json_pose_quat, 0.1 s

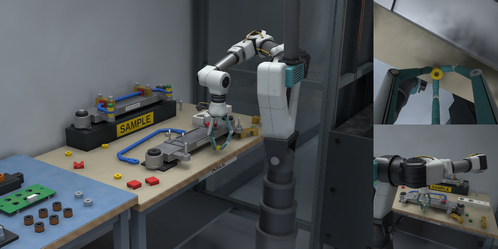R 335 -149 850, 1 0 -100, -17 -99 0, 21, tips 0 -14 199, 16 9 199, -15 9 199. Base. Camera -558 1728 1648, 46 -83 -32, -87 -49 0
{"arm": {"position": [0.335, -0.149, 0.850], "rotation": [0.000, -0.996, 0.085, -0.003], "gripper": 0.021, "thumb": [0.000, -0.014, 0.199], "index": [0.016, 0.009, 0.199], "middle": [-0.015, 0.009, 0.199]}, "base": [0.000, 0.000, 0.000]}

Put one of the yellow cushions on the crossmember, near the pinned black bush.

{"arm": {"position": [0.332, -0.172, 0.899], "rotation": [0.000, -0.996, 0.085, -0.002], "gripper": 0.006, "thumb": [0.000, -0.002, 0.195], "index": [-0.001, -0.001, 0.193], "middle": [0.001, -0.001, 0.193]}}
